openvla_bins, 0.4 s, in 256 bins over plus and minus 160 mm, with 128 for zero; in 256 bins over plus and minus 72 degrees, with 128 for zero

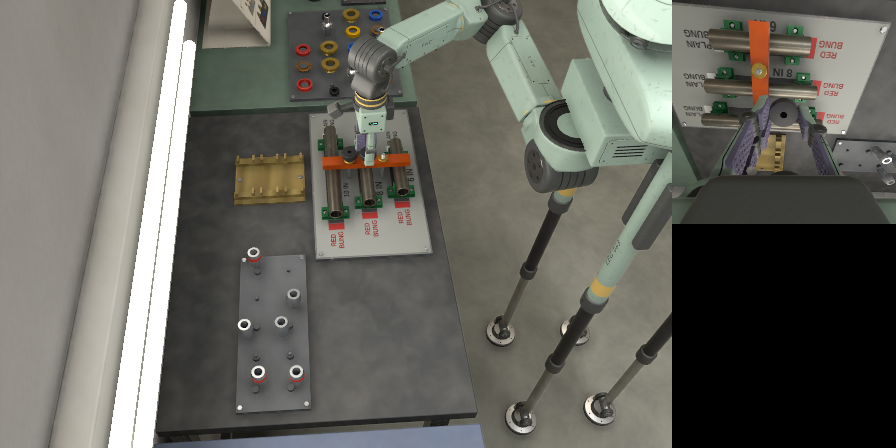R 69 -158 1406, 0 61 79, 12 79 -60, 34. Base. Camera 1165, -1 -60 -80

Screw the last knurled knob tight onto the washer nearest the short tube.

153 111 153 127 118 115 0 128 128 128
